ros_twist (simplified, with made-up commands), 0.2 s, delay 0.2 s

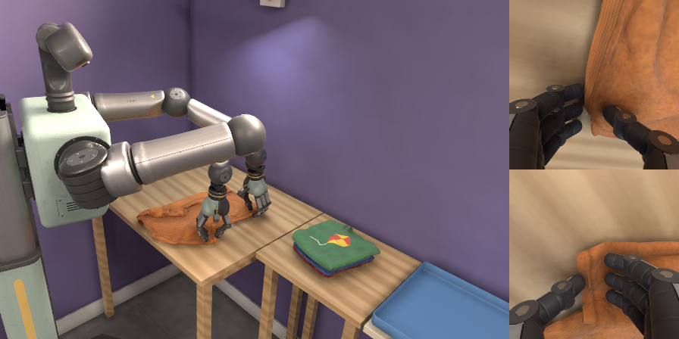R 446 -63 18, -9 4 -100, -93 35 10, 20, tips 0 -19 143, 23 20 145, 0 19 146, -23 20 145. L 657 11 20, 9 7 -99, -32 95 4, 21, tips 0 19 143, 23 -20 145, 0 -20 146, -23 -20 146. Base. Camera -32 -1051 788, 49 76 -43, 86 -51 6

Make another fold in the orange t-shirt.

right_twist: {linear: {x: -0.011, y: 0.003, z: -0.003}, angular: {x: 0.00, y: 0.00, z: 0.00}}
right_gripper: {position: 0.004}
right_thumb: {thumb_x: 0.000, thumb_y: 0.006, thumb_z: -0.002}
right_index: {index_x: 0.000, index_y: -0.013, index_z: 0.000}
right_middle: {middle_x: 0.000, middle_y: -0.008, middle_z: 0.001}
right_ring: {ring_x: 0.000, ring_y: -0.006, ring_z: 0.000}
left_twist: {linear: {x: -0.005, y: 0.011, z: 0.001}, angular: {x: 0.00, y: 0.00, z: 0.00}}
left_gripper: {position: 0.004}
left_thumb: {thumb_x: 0.000, thumb_y: -0.005, thumb_z: 0.001}
left_index: {index_x: 0.000, index_y: 0.012, index_z: -0.001}
left_middle: {middle_x: 0.000, middle_y: 0.007, middle_z: 0.001}
left_ring: {ring_x: 0.000, ring_y: 0.009, ring_z: -0.002}
cmd_vel: {linear: {x: 0.000, y: 0.000}, angular: {z: 0.00}}
